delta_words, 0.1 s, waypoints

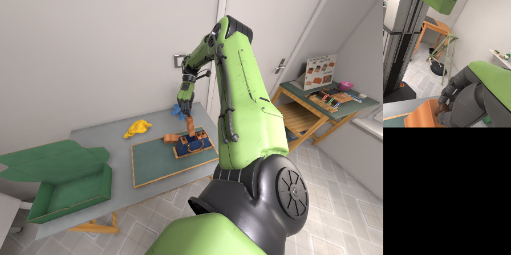R -17 425 479, 3 98 -17, -38 -15 -91, 7, tips 15 35 124, 25 59 125, 6 55 125, -10 43 55. Base. Head -49 49. Camera 762, 0 75 66, 100 0 0

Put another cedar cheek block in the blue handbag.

R down 40 near 1 tipaway 0 close 7t503514496i497489496m500497499r500498502 B500500499 E501500
